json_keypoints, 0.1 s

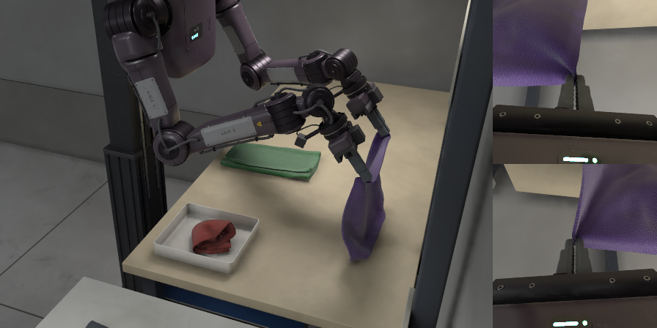R 631 -175 1064, 59 1 -80, -17 98 -10, 3. L 628 71 1063, 62 -2 -78, 11 99 6, 3. Base. Camera 796 -1301 1737, -33 80 -50, 93 38 0
{"right": {"points": [560.1, -176.9, 1160.5, 633.2, -186.2, 1065.1, 629.5, -164.1, 1062.8]}, "left": {"points": [552.8, 74.0, 1156.6, 628.9, 82.9, 1063.4, 626.3, 59.9, 1062.0]}, "base": [0.0, 0.0, 0.000]}

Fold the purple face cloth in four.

{"right": {"points": [518.4, -178.9, 1140.6, 590.4, -185.4, 1044.3, 587.1, -165.7, 1042.6]}, "left": {"points": [513.3, 78.9, 1138.8, 586.2, 81.4, 1043.0, 584.2, 61.5, 1043.1]}, "base": [-0.1, 0.1, 0.000]}
